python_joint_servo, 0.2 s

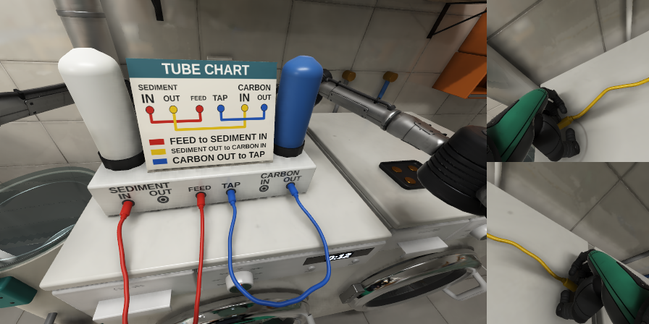R joints 105 38 -84 57 64 -64 38, 764 -315 -1, 0 0 -100, 97 -26 0, 17, tips 17 24 107, 17 70 108, 6 43 74, -10 40 66, -22 39 60. L joints 113 21 -101 51 82 -53 45, 784 137 -2, 2 -15 -99, -99 -12 0, 17, tips 17 -24 106, 17 -70 108, 6 -44 75, -10 -40 66, -21 -39 59. Torso joints 127. Base. Camera 219 -19 319, 76 -19 -62, -20 -98 6
right.servo_j([1.836, 0.664, -1.463, 0.991, 1.122, -1.110, 0.663])
right.gripper.move(0.017)
right.move_thumb(0.017, 0.024, 0.107)
right.move_index(0.017, 0.070, 0.108)
right.move_middle(0.006, 0.043, 0.074)
right.move_ring(-0.010, 0.040, 0.066)
right.move_little(-0.022, 0.039, 0.060)
left.servo_j([1.971, 0.367, -1.770, 0.882, 1.425, -0.926, 0.792])
left.gripper.move(0.017)
left.move_thumb(0.017, -0.024, 0.106)
left.move_index(0.017, -0.070, 0.108)
left.move_middle(0.006, -0.044, 0.075)
left.move_ring(-0.010, -0.040, 0.066)
left.move_little(-0.021, -0.039, 0.059)
torso.move(0.127)
base.move(0.000, 0.000, 0.000)

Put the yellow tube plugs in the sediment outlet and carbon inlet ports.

right.servo_j([1.830, 0.663, -1.463, 0.989, 1.119, -1.103, 0.663])
right.gripper.move(0.018)
right.move_index(0.017, 0.069, 0.108)
right.move_ring(-0.011, 0.040, 0.066)
right.move_little(-0.021, 0.039, 0.060)
left.servo_j([1.969, 0.371, -1.772, 0.890, 1.419, -0.922, 0.797])
left.move_ring(-0.010, -0.040, 0.067)
